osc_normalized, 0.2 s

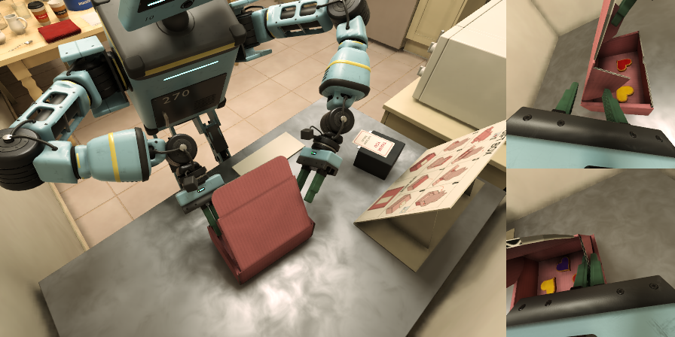R 583 -144 934, 75 2 -66, -1 -100 -4, 2. L 613 79 941, 38 -77 -51, -83 -4 -56, 46. Base. Camera 913 -232 1555, -55 31 -77, 52 85 -3

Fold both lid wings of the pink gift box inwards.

[0.000, 0.000, 0.000, 0.000, 0.000, 0.000, 0.94, 0.037, -0.080, -0.035, 0.000, 0.000, 0.000, 0.32, 0.000, 0.000, 0.000]
